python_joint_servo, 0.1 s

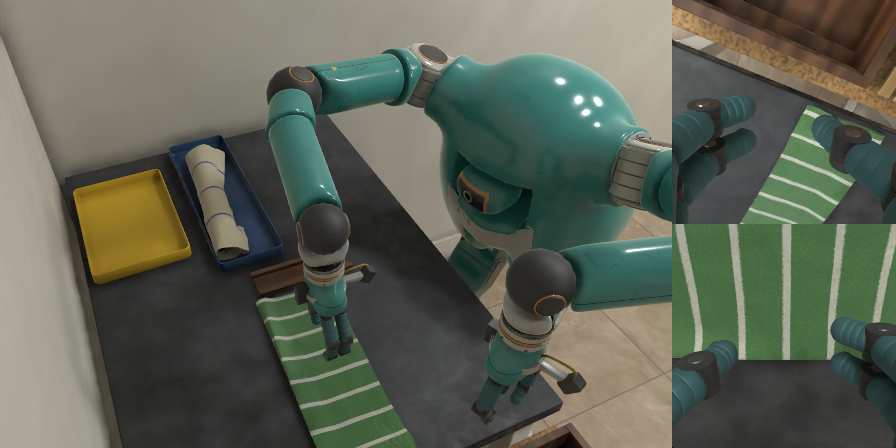R joints 124 38 -92 75 108 -81 -9, 560 -24 119, -1 -1 -100, 35 94 -1, 55, tips 0 -36 145, 12 35 147, -12 36 147. L joints 137 78 -105 96 -66 84 41, 520 268 206, 1 0 -100, 100 0 1, 32, tips 0 25 146, 12 -24 146, -12 -24 147. Torso joints 408. Base. Camera 989 429 932, -52 -52 -67, -71 71 0
right.servo_j([2.168, 0.664, -1.607, 1.308, 1.882, -1.422, -0.156])
right.gripper.move(0.055)
right.move_thumb(0.000, -0.036, 0.145)
right.move_index(0.012, 0.035, 0.147)
right.move_middle(-0.012, 0.036, 0.147)
left.servo_j([2.390, 1.353, -1.830, 1.679, -1.148, 1.468, 0.723])
left.gripper.move(0.032)
left.move_thumb(0.000, 0.025, 0.146)
left.move_index(0.012, -0.024, 0.146)
left.move_middle(-0.012, -0.024, 0.147)
torso.move(0.408)
base.move(0.000, 0.000, 0.000)

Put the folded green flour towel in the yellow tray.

right.move_thumb(0.000, -0.037, 0.145)
right.move_middle(-0.012, 0.035, 0.147)
left.servo_j([2.390, 1.353, -1.830, 1.679, -1.148, 1.469, 0.722])
left.gripper.move(0.033)
base.move(0.000, -0.001, 0.004)
